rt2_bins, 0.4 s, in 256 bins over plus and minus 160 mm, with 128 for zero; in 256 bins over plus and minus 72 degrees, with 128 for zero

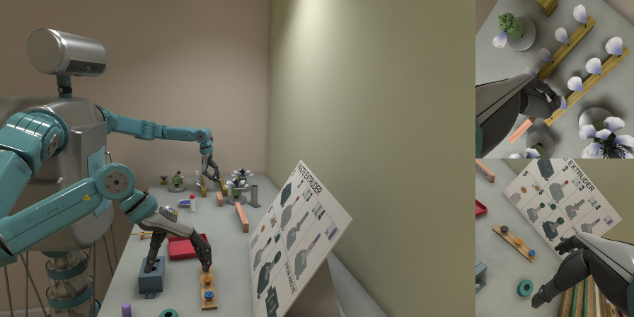R 381 -420 992, 0 0 -100, 100 0 0, 96, tips 15 -12 123, 21 106 124, 4 106 125. L 565 408 936, 75 -6 -66, 65 -3 76, 0, tips 22 -58 117, 21 -68 126, 5 -35 77. Base. Camera 408 -1007 1356, 17 96 -22, 99 -17 1

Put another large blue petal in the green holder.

0 128 128 128 128 128 128 0 128 128 128 128 128 128 128 128 128 128 128 147 128 128 128 255 128 128 128 128 128 128 128 128 128 128 128 128
